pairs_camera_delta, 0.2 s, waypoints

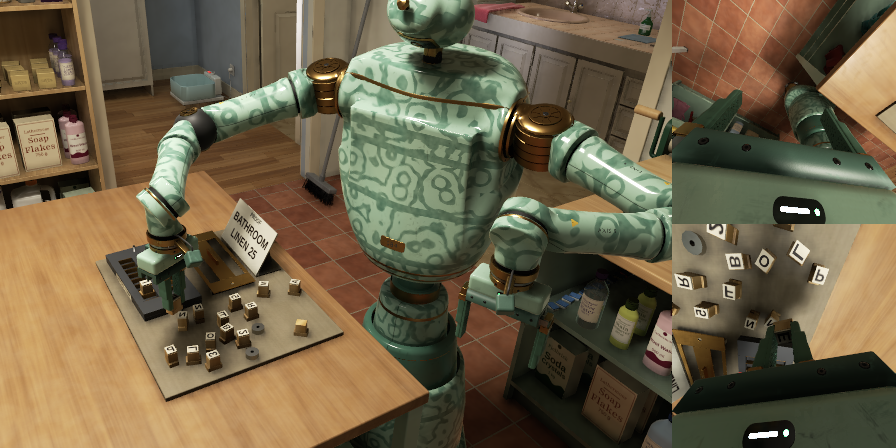R -310 144 1157, -5 87 49, -53 39 -75, 20. L 253 188 953, -4 87 49, -83 -31 47, 110. Base. Camera 799, 4 -87 -49

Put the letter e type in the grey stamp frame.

R: position x=-32 y=-22 z=+36 rotation rx=+0.0 ry=+5.7 rz=+3.1 grip=-11 | L: position x=+0 y=+0 z=+0 rotation rx=-0.1 ry=+0.0 rz=+0.0 | base forward=+0 left=+0 turn_left=+0.0
